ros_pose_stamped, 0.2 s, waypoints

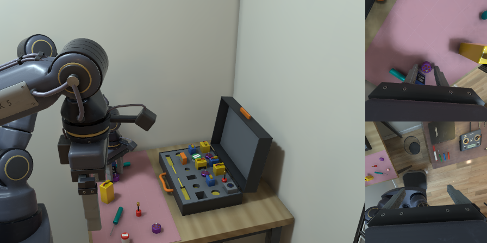R 366 -253 1255, 0 0 -100, 0 -100 0, 110. L 342 407 829, 0 0 -100, -67 -75 0, 42. Base. Camera 444 -771 1669, 10 87 -47, 99 -12 0
right_pose: {position: {x: 0.3661, y: -0.2530, z: 1.2550}, orientation: {x: -1.000, y: 0.000, z: 0.001, w: 0.000}}
right_gripper: {position: 0.1100}
left_pose: {position: {x: 0.3419, y: 0.4072, z: 0.8295}, orientation: {x: 0.934, y: -0.357, z: 0.001, w: 0.002}}
left_gripper: {position: 0.0419}
base: {forward: 0.0000, left: 0.0000, turn_left: 0.000}

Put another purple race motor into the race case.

right_pose: {position: {x: 0.3660, y: -0.2533, z: 1.2549}, orientation: {x: -1.000, y: 0.000, z: 0.000, w: 0.000}}
left_pose: {position: {x: 0.3416, y: 0.4068, z: 0.8236}, orientation: {x: 0.935, y: -0.356, z: 0.001, w: 0.001}}
left_gripper: {position: 0.0189}
